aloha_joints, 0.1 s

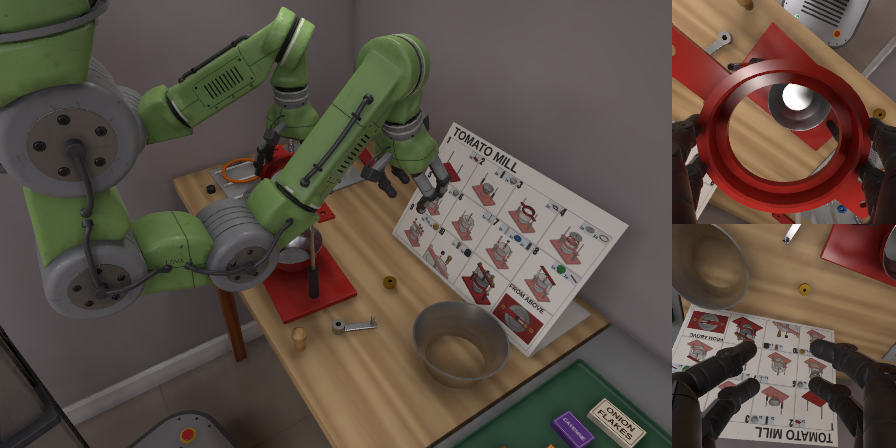R joints 15 -10 68 76 117 157 9, 520 -297 305, 32 0 -95, 0 100 0, 44, tips 19 -30 147, 18 30 146, -18 30 147, -18 -30 147. L joints -36 4 73 42 105 165 71, 456 -79 271, 1 0 -100, -34 94 0, 126, tips 19 73 146, 18 -72 146, -18 -73 146, -18 72 146. Torso joints 843. Base. Camera -41 -652 794, 55 52 -65, 69 -73 0
[-0.636, 0.068, 1.269, 0.732, 1.826, 2.879, 1.236, 1.00, 0.019, 0.073, 0.146, 0.018, -0.072, 0.146, -0.018, -0.073, 0.146, -0.018, 0.072, 0.146, 0.270, -0.175, 1.193, 1.323, 2.041, 2.748, 0.163, 0.35, 0.019, -0.030, 0.147, 0.018, 0.030, 0.146, -0.018, 0.030, 0.147, -0.018, -0.030, 0.147, 0.843, 0.000, 0.000, 0.000]

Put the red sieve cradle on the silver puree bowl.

[-0.635, 0.079, 1.260, 0.728, 1.828, 2.877, 1.236, 0.91, 0.018, 0.047, 0.151, 0.020, -0.025, 0.151, -0.016, -0.025, 0.151, -0.016, 0.020, 0.150, 0.271, -0.166, 1.185, 1.318, 2.045, 2.744, 0.165, 0.35, 0.019, -0.030, 0.147, 0.018, 0.030, 0.147, -0.018, 0.030, 0.147, -0.018, -0.030, 0.147, 0.843, -0.002, 0.001, 0.000]
